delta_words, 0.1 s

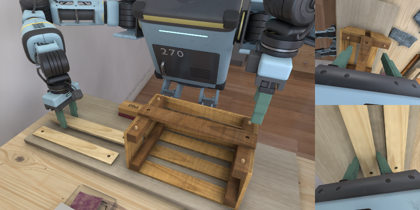R -292 493 605, 0 100 1, -39 1 -92, 44. L 216 276 389, 0 100 0, -40 -1 -92, 75. Base. Camera 538, 1 58 82, 100 -2 0

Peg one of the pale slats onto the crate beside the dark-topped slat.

R up 38 tipaway 0 close 10 L right 0 B500500500
